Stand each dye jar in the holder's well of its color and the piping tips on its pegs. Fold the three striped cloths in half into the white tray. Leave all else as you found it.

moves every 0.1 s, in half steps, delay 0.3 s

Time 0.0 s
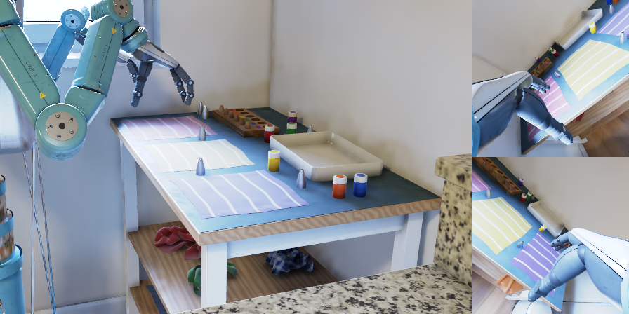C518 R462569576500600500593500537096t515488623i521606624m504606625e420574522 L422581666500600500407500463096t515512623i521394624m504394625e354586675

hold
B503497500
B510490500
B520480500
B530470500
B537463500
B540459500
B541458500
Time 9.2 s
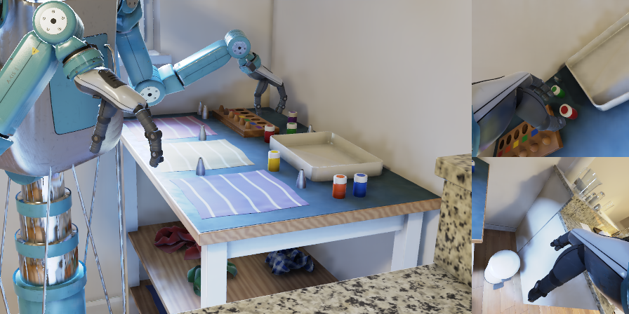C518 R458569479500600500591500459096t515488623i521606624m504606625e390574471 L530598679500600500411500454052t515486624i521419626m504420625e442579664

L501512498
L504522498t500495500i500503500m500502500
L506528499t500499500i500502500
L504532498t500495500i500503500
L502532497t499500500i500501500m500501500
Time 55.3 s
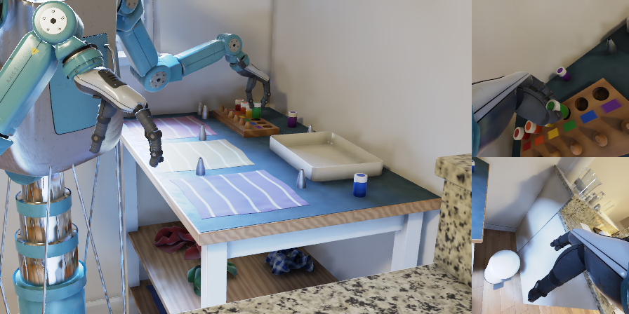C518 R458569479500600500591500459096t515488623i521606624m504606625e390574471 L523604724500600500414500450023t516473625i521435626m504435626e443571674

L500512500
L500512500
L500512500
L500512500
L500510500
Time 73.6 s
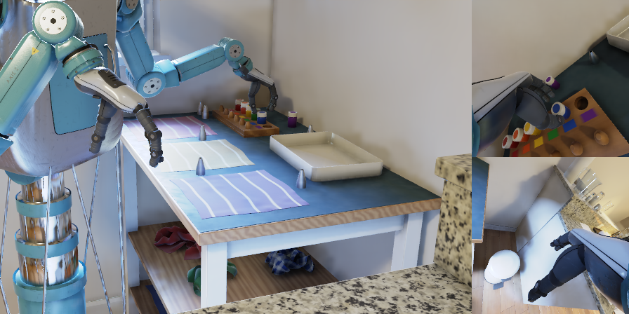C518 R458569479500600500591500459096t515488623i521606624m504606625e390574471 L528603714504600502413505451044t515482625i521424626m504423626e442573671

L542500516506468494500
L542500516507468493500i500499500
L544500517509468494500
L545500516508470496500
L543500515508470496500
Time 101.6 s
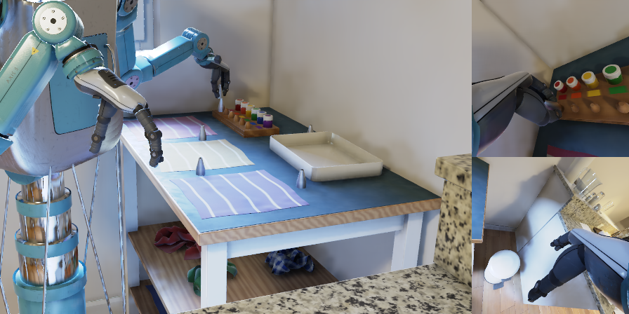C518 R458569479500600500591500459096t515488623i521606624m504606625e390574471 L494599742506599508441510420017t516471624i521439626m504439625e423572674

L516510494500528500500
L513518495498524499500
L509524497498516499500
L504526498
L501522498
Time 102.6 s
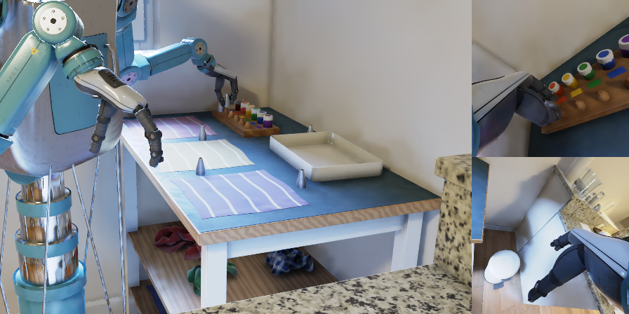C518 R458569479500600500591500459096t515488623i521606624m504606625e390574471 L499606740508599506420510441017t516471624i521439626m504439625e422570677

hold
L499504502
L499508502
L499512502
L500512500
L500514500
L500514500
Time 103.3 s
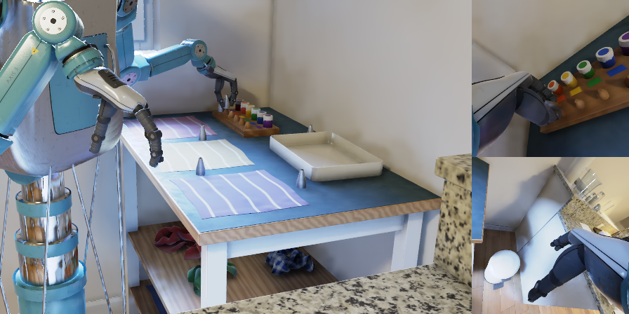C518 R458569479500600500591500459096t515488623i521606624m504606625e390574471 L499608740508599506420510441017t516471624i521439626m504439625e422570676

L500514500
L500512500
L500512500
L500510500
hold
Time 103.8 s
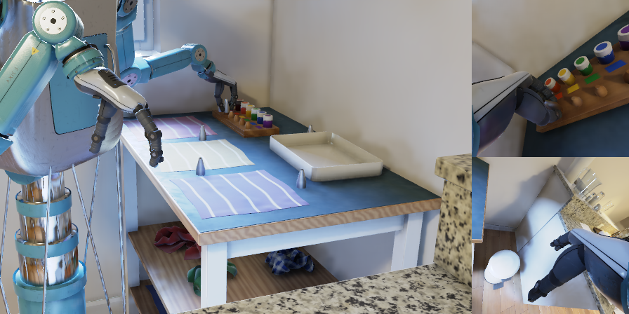C518 R458569479500600500591500459096t515488623i521606624m504606625e390574471 L499611740508599506420510441017t516471624i521439626m504439625e422571676

hold
hold
Lt500494499i500504499m500502500
Lt500499500i500501500m500501500
Lt500501500i500499500m500499500
Lt500501500i500498500m500498500
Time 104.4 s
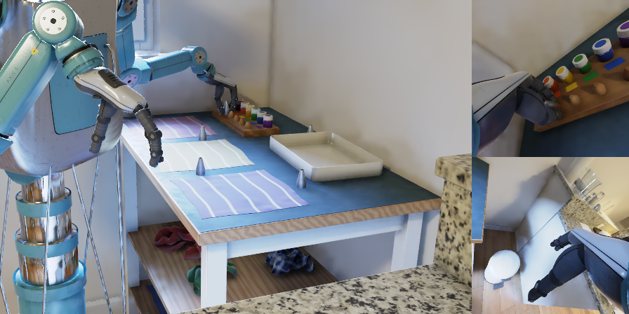C518 R458569479500600500591500459096t515488623i521606624m504606625e390574471 L499612740508599506420510441017t516471624i521439626m504439625e422571675

Lt500502500i500498500m500497500
Lt500502500i500497500m500497500
Lt500507500i500491500m500491500
Lt500505500
Lt500503500
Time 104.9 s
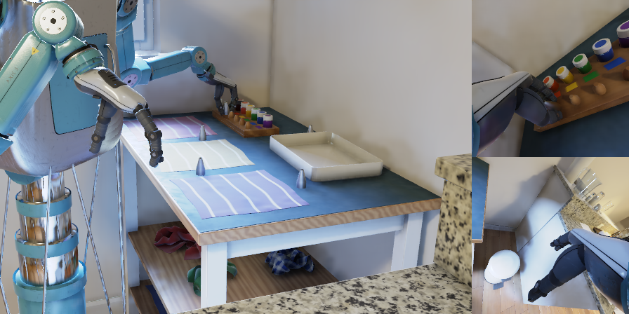C518 R458569479500600500591500459096t515488623i521606624m504606625e390574471 L499612740508599506420510441023t515474625i522436626m504436626e422571675

hold
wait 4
L500494500
L500486500
L500472500
L498460499
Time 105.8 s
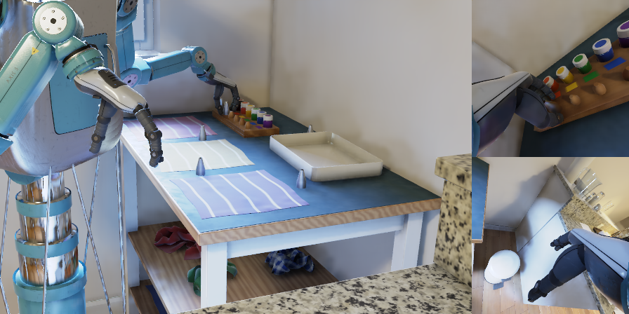C518 R458569479500600500591500459096t515488623i521606624m504606625e390574471 L499612740508599506420510441035t515478625i522428626m504428626e422571675

L497452493500502500500
L495452482
L489470456500504500500
L481494432500506500500t500501500m501499500
L476504417500506500500
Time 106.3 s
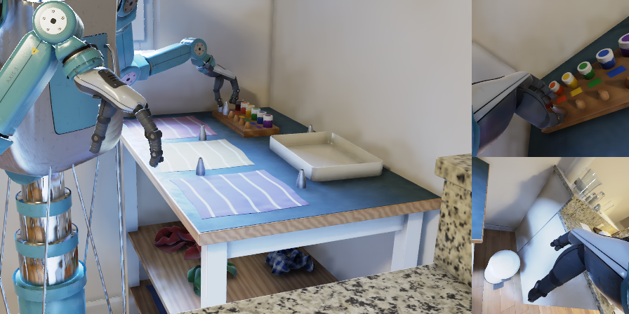C518 R458569479500600500591500459096t515488623i521606624m504606625e390574471 L498603739509599506420511441035t515478625i522428626m504428626e420569677

L474506413499506502500i500499500
L474506410499506502500t500501500
L474508410498508499500t500501500m500499500
L474508410498508499500
L474508413499508502500t500501500i500499500
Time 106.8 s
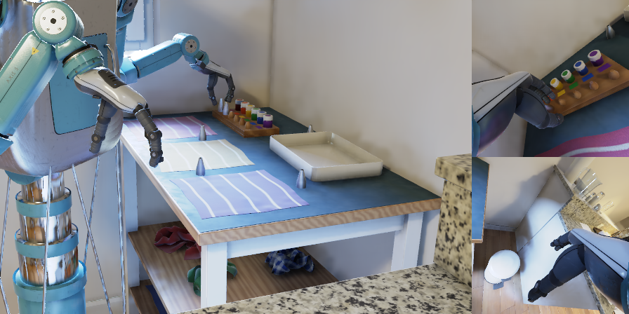C518 R458569479500600500591500459096t515488623i521606624m504606625e390574471 L493601720508599506417511445037t515479624i522427626m505427626e408575666

L475506411499506502500t500501500
L475506411497506501500t500501500m500499500
L474508413498508499500t500501500e456498447
L477512419500508500500e449486461
L482528440e454480479
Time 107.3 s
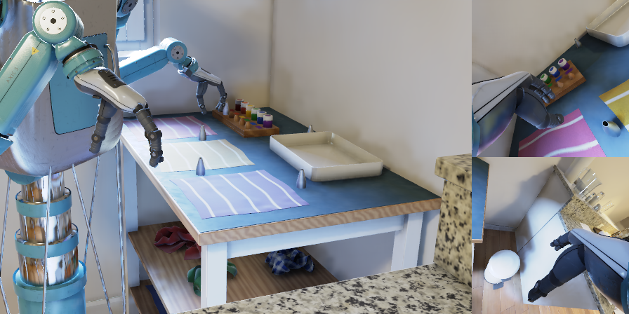C518 R458569479500600500591500459096t515488623i521606624m504606625e390574471 L486603697509599506414511450039t515480624i522426626m505426626e397578651

L490542464e467480492
L496550485497502501500e478482504
L498546496e485484512
L500536500e491490513
L500526500e494492513
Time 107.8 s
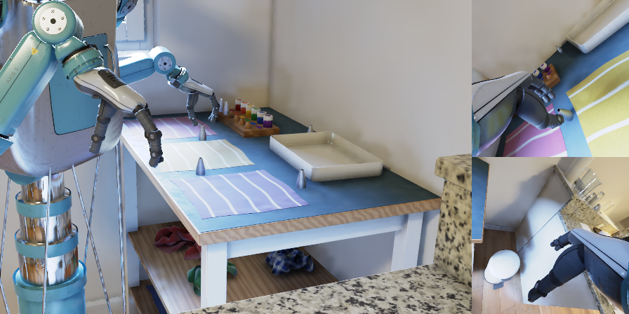C518 R458569479500600500591500459096t515488623i521606624m504606625e390574471 L481610681509599505412511454040t515481624i522426626m505425626e387574645

L500518500e495492511
L500514500e495492511
L499508502e497496508
Le498498503
L500500500
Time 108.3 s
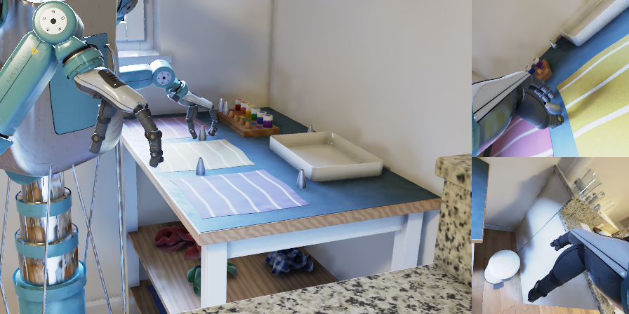C518 R458569479500600500591500459096t515488623i521606624m504606625e390574471 L481618681509599505412510454040t515481624i522426626m505425626e386571648

hold
hold
Lt500495500i499507499m500506499
hold
Lt500495500i500506500m500506500
Lt500496500i500505500m500505500
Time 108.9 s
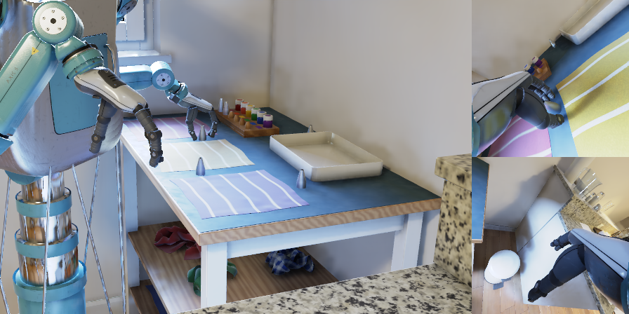C518 R458569479500600500591500459096t515488623i521606624m504606625e390574471 L481618681509599505412510454038t515480624i521428626m505426626e385571649

Lt500496500i500505500m500505500
Lt500496500i500506500m500505500
Lt500495500i500505500m500505500
Lt500495500i500505500m500505500
Lt499500500i500500499m500502500
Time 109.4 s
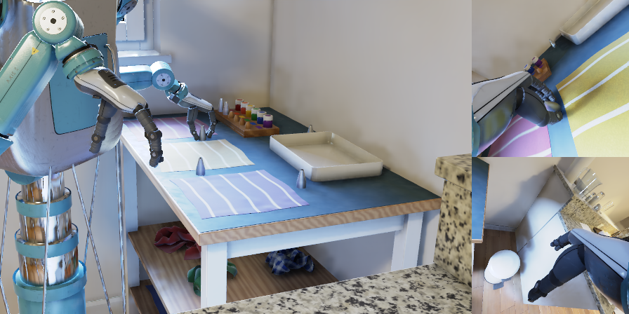C518 R458569479500600500591500459096t515488623i521606624m504606625e390574471 L481618681509599505412510454022t515473625i521437625m505436625e385571649

Lt500496499i500503499
Lt500491497i500506498m500502498
Lt501489497
hold
Li499507498m500504499
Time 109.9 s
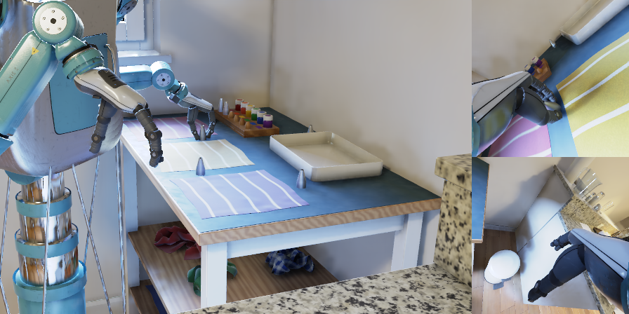C518 R458569479500600500591500459096t515488623i521606624m504606625e390574471 L481618681509599505412510454018t515472625i521439625m505438626e385571649

hold
hold
hold
Lt501490498
hold
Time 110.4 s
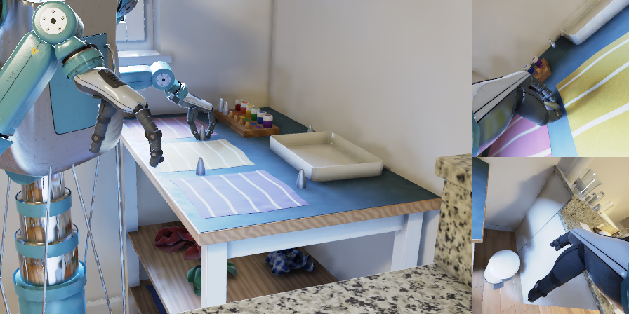C518 R458569479500600500591500459096t515488623i521606624m504606625e390574471 L481618681509599505412510454017t515471624i521440625m504438625e385571649

Lt501489497
hold
hold
L500494500e497496508
L500486500e494490516
L500474500e491480528
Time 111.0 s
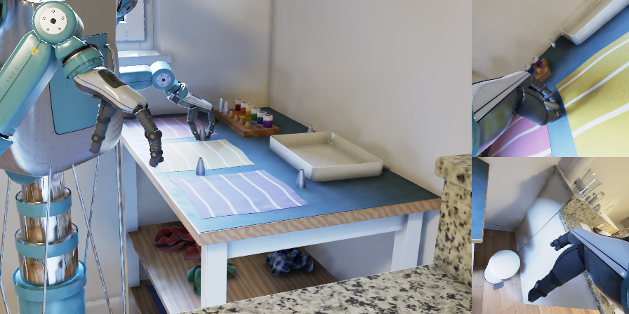C518 R458569479500600500591500459096t515488623i521606624m504606625e390574471 L481618681509599505412510454017t515471624i521440625m504438625e385571649

L500464500e493480529
L500454500
L501450503
L509452516
L515460534500498500500
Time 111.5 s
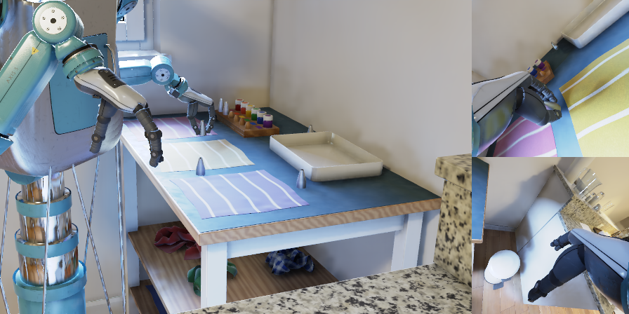C518 R458569479500600500591500459096t515488623i521606624m504606625e390574471 L481612681509599505412510454017t515471624i521440625m504438625e384567654

L525476556500496500500
L531492572500496500500
L537500581500496500500
L536500582500496500500
L535500581501496498500
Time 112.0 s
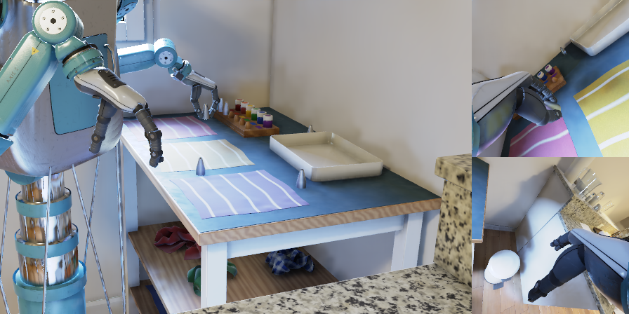C518 R458569479500600500591500459096t515488623i521606624m504606625e390574471 L485603689509599505412510453017t515471624i521440625m504438625e389565665

L535500581503494499500
L536500579
L536498579500496500500
L533500573501496498500
L530500566501496498500
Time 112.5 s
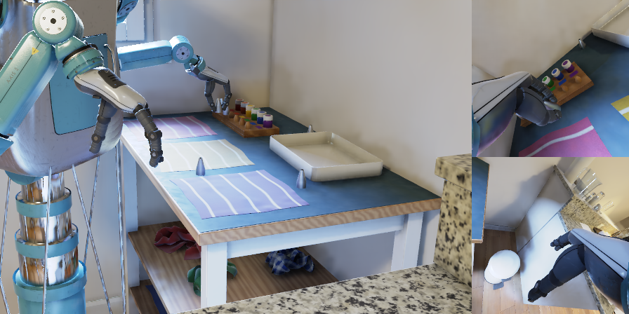C518 R458569479500600500591500459096t515488623i521606624m504606625e390574471 L495603711509600505414510449017t515471624i521440625m504438625e401562677

L523508552
L514516536502498501500
L507518519
L503514507
hold
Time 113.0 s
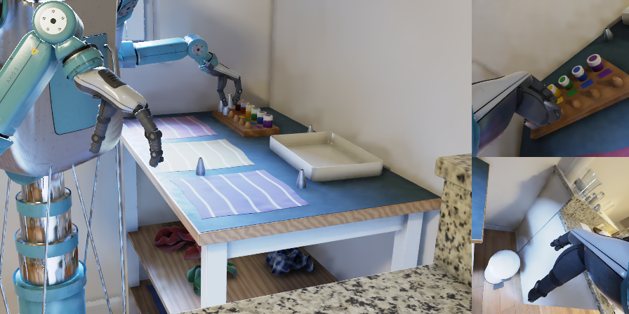C518 R458569479500600500591500459096t515488623i521606624m504606625e390574471 L502604728509600505416510447017t515471624i521440625m504438625e412560684

L500504500
hold
hold
hold
L499504497
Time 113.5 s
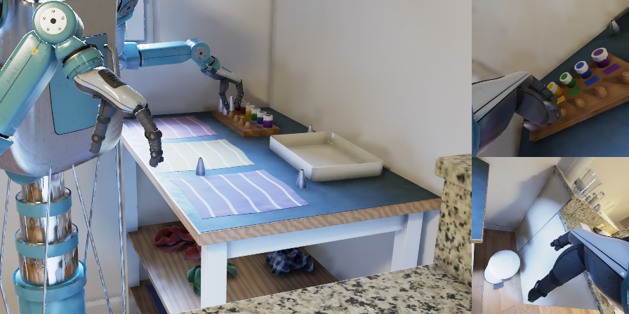C518 R458569479500600500591500459096t515488623i521606624m504606625e390574471 L503606729508599506416510447017t515471624i521440625m504438625e413560684

L499508497
L499512497
L501512498
L501512498
L501514498
L500514500
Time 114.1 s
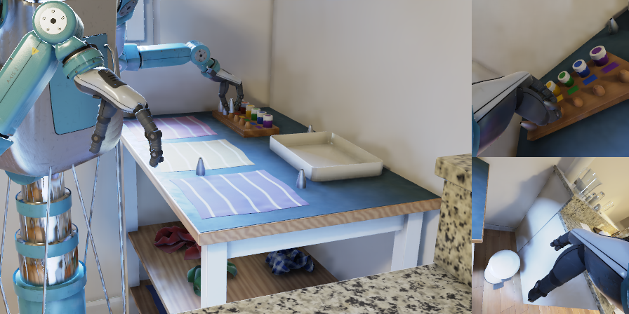C518 R458569479500600500591500459096t515488623i521606624m504606625e390574471 L503609729508599506416510447017t515471624i521440625m504438625e413561683

L500514500
L500512500
L500510500
hold
hold
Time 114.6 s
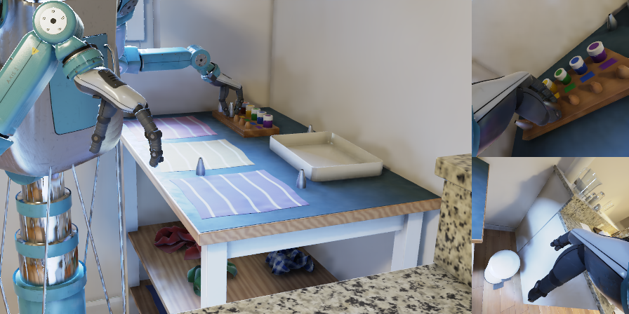C518 R458569479500600500591500459096t515488623i521606624m504606625e390574471 L503612729508599506416510447017t515471624i521440625m504438625e413562682

hold
Lt500495499i500504499m500502499
Lt500501500i500501500m500501500
Li500499500m500499500
Lt500501500i500498500m500498500
Lt500502500i500498500m500497500
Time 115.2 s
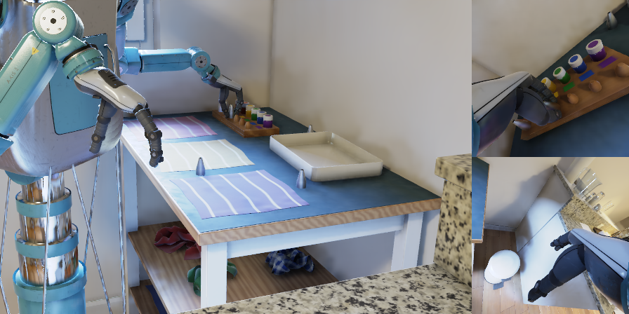C518 R458569479500600500591500459096t515488623i521606624m504606625e390574471 L503613729508599506416510447018t515471624i521439626m504438625e414563682

Lt500503500i500497500m500497500
Lt500507500i500491500m500492500
Lt500504500
hold
Lm500499500
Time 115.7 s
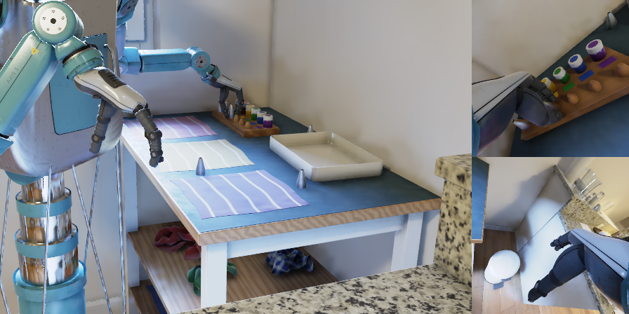C518 R458569479500600500591500459096t515488623i521606624m504606625e390574471 L503613729508599506416510447025t515475624i521436626m504434625e414563682

hold
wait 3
L500494500
L500486500
L500472500
L500460500
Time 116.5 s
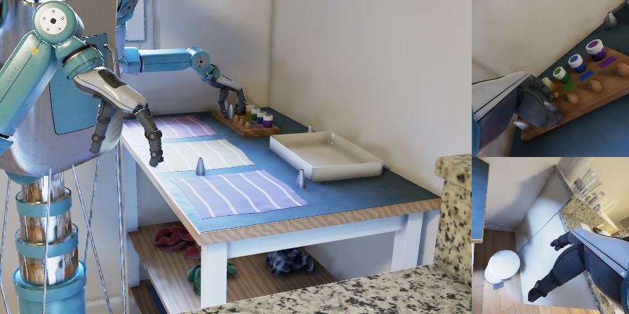C518 R458569479500600500591500459096t515488623i521606624m504606625e390574471 L503612729508599506416510447035t515478624i521429626m504428625e413563682

L501452498
L508450496
L527464482
L550482469t500501500i500499500m500499500
L568496456
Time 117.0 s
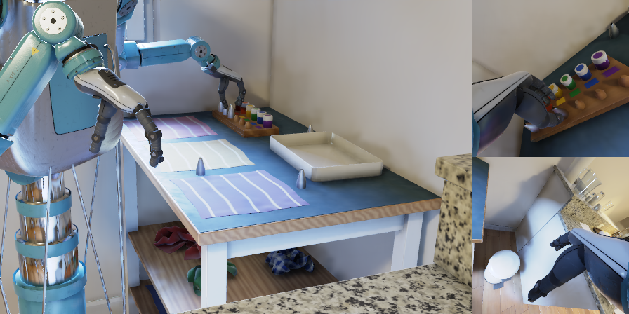C518 R458569479500600500591500459096t515488623i521606624m504606625e390574471 L504602728508599506416510447035t515478624i521428626m504428625e413559684

L574502451
L575502449
L575502449t500501500i500499500m500499500e560504500
L578502449e563500499
L577504450t500501500e565502496
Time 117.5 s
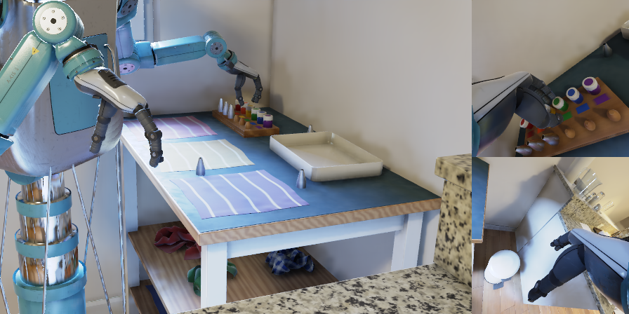C518 R458569479500600500591500459096t515488623i521606624m504606625e390574471 L520600717508600506416510447036t515479624i521428626m504427625e425561685

L575504449e566502491
L575502449t500501500i500499500m500499500e568500488
L575502449e571498485
L575504449t500501500
L578502449
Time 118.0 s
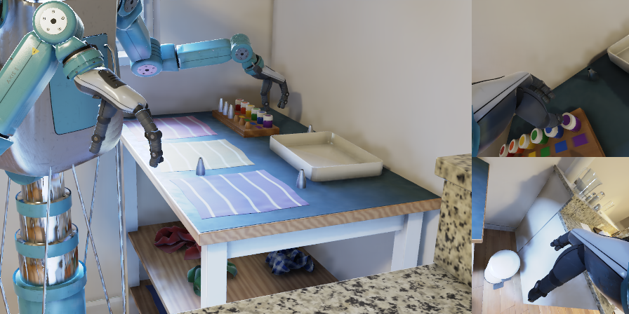C518 R458569479500600500591500459096t515488623i521606624m504606625e390574471 L540601704508600506416510447038t515480624i521427626m504426626e443562683

L575504449
L565514457
L552526465
L531538480
L511546491
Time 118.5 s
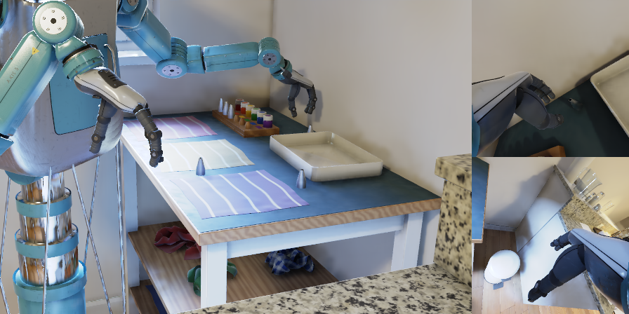C518 R458569479500600500591500459096t515488623i521606624m504606625e390574471 L558602692508600506416510447040t515480624i521426626m504426626e459561678

L501548498
L500544500
L500536500
L500526500
L498518499
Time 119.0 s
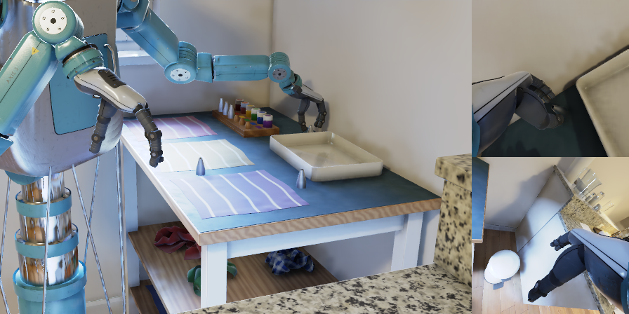C518 R458569479500600500591500459096t515488623i521606624m504606625e390574471 L563614688508600505416510447040t515480624i521426626m504426626e466564670

L498512499
L500506500
hold
hold
Lt501500500
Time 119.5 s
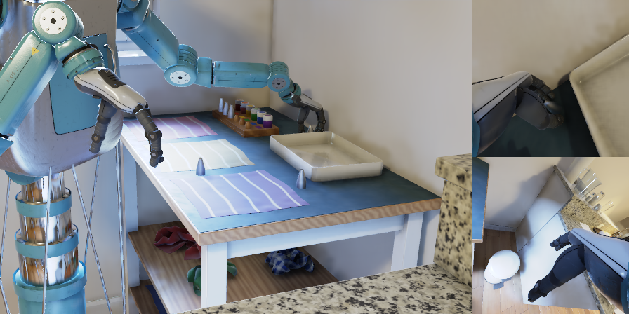C518 R458569479500600500591500459096t515488623i521606624m504606625e390574471 L563618688508599506416510447040t515481624i521426626m504426626e466565669

hold
Lt501501500
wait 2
Lt500495500i500507500m500506500
hold
Lt500495500i500507500m500506500
Lt500496500i500507500m500506500
Lt500496500i500507500m500506500
Lt500496500i500507500m500506500
Lt500495500i500507500m500506500
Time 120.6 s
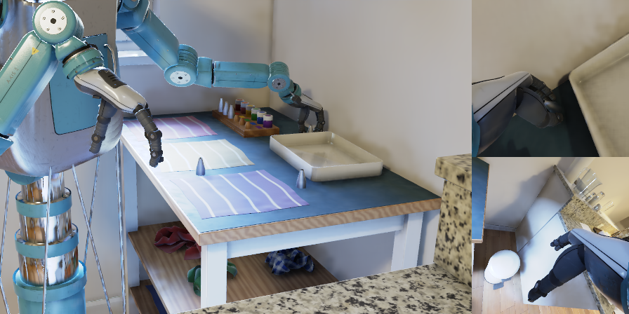C518 R458569479500600500591500459096t515488623i521606624m504606625e390574471 L563618688508599506416510447028t515476624i521433626m504432626e466565669

Lt500498500m500506500
Lm500501499
L500502500t500494498i499505497m500501498
Lt501489497i499507497m500502498
Lt501487497i499507497m500503499
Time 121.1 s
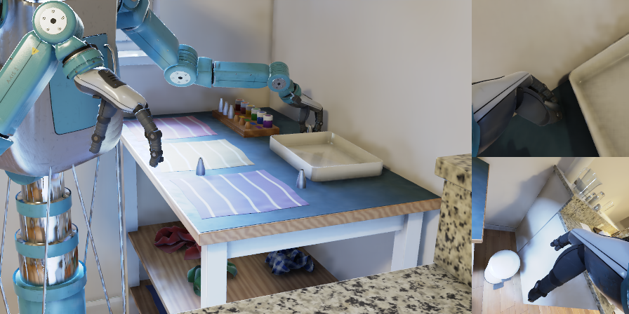C518 R458569479500600500591500459096t515488623i521606624m504606625e390574471 L563618688508599506416510447018t515474625i522441627m504440626e466565669

Lt501490497i500506498
Lt500492498i500505498m500502499
hold
hold
hold
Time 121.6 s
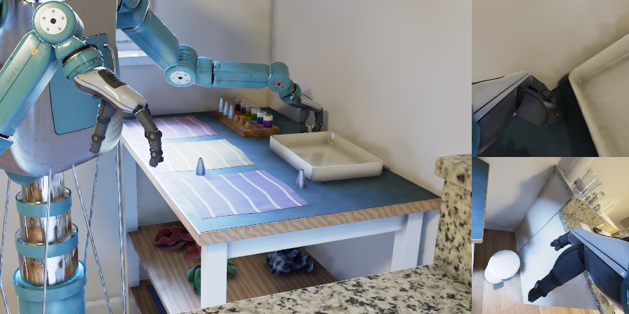C518 R458569479500600500591500459096t515488623i521606624m504606625e390574471 L563618688508599506416510447017t515472624i521442626m504439625e466565668

hold
L500494500
L500484500
L500470500
L500458500
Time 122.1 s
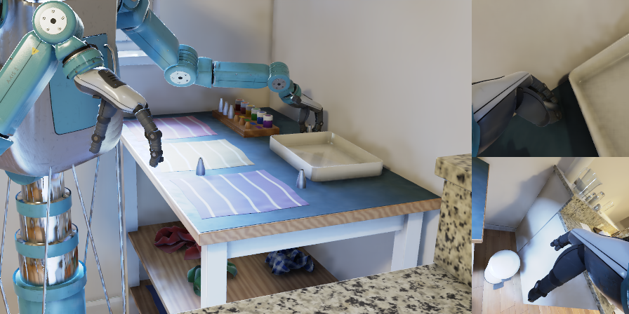C518 R458569479500600500591500459096t515488623i521606624m504606625e390574471 L563618688508599506416510447017t515472624i522442625m504439625e466565669

L500452500
L499446502
L495444504
L486448507
L462464520
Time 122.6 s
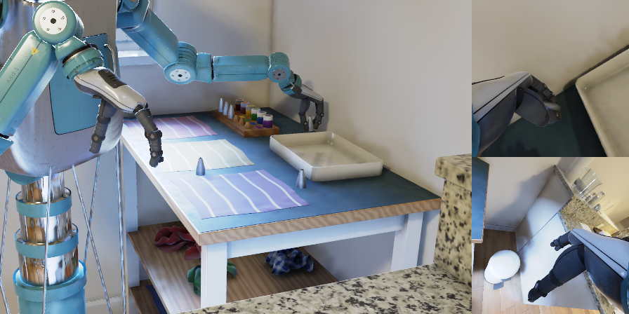C518 R458569479500600500591500459096t515488623i521606624m504606625e390574471 L563609688509599506416510447017t515472624i522442625m504439625e465562672

L437482532
L423494542500502500500
L419498545t502491498i499506498m501504499e419500535
L418500544t502489498i499507498e419500527
L419502542
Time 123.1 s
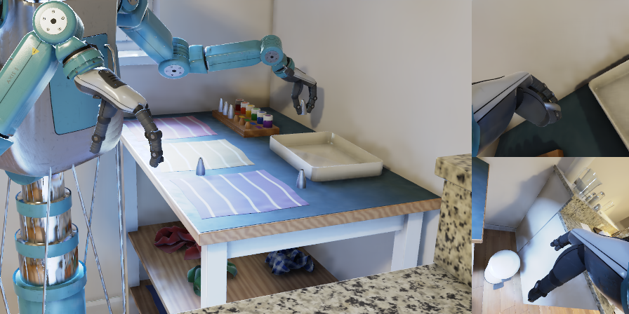C518 R458569479500600500591500459096t515488623i521606624m504606625e390574471 L556599692509599506416510447017t515472624i522442625m504439625e458561678

L418502544500502500500
L418502544t501489497
L418500544
L419500545
L421500543499502502500t501491497i499506498
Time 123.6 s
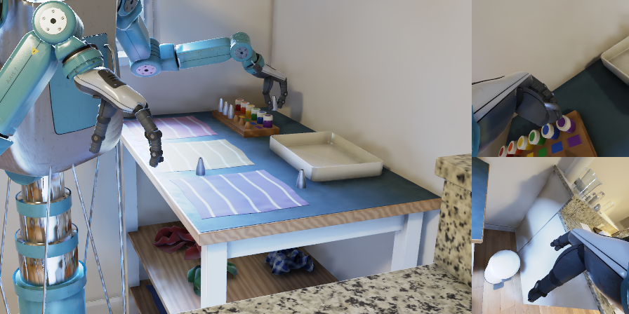C518 R458569479500600500591500459096t515488623i521606624m504606625e390574471 L532599705509599506415511449016t516472624i521442625m504439625e432562684

L426502539t501492498i499505498
L440510532i500505499m500503499
L456520523t501492499
L474526514
L491528506
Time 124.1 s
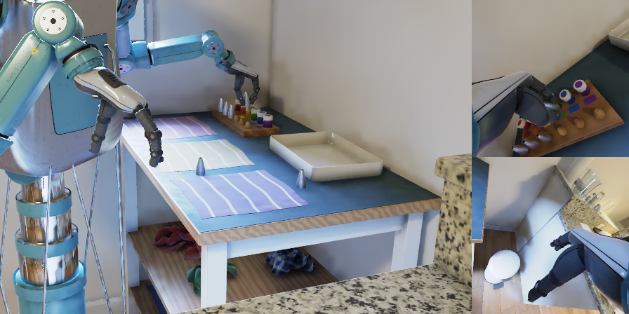C518 R458569479500600500591500459096t515488623i521606624m504606625e390574471 L512599716509599505414510450016t516472624i521442625m504439625e415561684

L500524500
L501518498
L500510500
hold
hold
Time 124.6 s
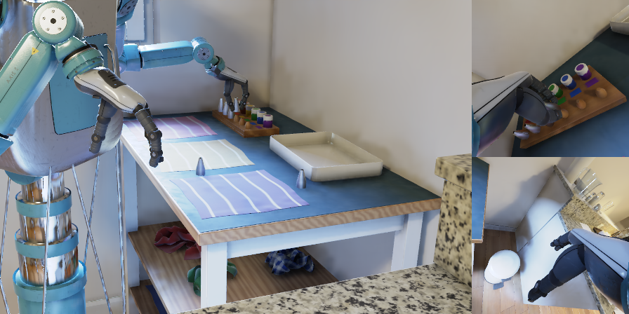C518 R458569479500600500591500459096t515488623i521606624m504606625e390574471 L507605718509599505414510449016t516472625i522442626m504439626e413562682

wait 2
L501504498
L501508498
L501512498
L501514498
L501514498
